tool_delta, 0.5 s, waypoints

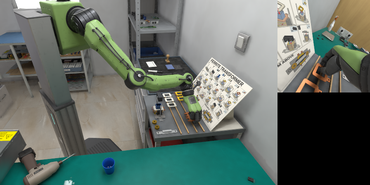R 301 634 709, 11 99 -6, 19 -8 -98, 4, tips 15 38 124, 23 58 125, 6 58 125, -10 38 62. Base. Camera 1519, 0 54 84, 100 1 0

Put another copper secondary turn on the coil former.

R454481487494509441496t501514495i499494497m500494497r500500500 B500500500
